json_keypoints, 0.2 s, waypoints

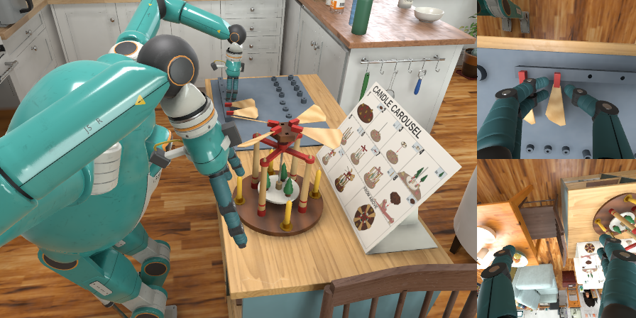R 334 -387 339, 34 0 -94, 0 100 0, 126, tips 0 -75 146, 12 74 147, -12 74 147. L 372 488 78, -11 -2 -99, -5 100 -2, 24, tips 0 21 146, 12 -20 146, -12 -20 147. Base. Camera 304 -802 728, 7 80 -60, 100 -8 1
{"right": {"points": [292.5, -386.9, 451.5, 334.0, -459.8, 338.8, 333.5, -313.7, 338.9], "thumb": [0.0, -74.9, 145.6], "index": [11.5, 73.7, 146.7], "middle": [-11.5, 73.6, 146.7]}, "left": {"points": [385.3, 490.6, 197.2, 371.4, 509.5, 77.5, 373.5, 465.8, 78.3], "thumb": [0.0, 21.1, 145.5], "index": [11.5, -19.8, 146.4], "middle": [-11.5, -19.7, 147.0]}, "base": [0.0, 0.0, 0.000]}

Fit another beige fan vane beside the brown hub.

{"right": {"points": [292.6, -386.9, 451.5, 334.0, -459.8, 338.8, 333.5, -313.7, 338.9], "index": [11.5, 73.6, 146.8]}, "left": {"points": [385.3, 490.5, 188.1, 370.6, 508.8, 68.4, 372.7, 465.1, 69.4], "thumb": [0.0, 20.7, 145.5], "index": [11.5, -19.4, 146.3], "middle": [-11.5, -19.3, 147.0]}, "base": [0.1, 0.1, 0.000]}
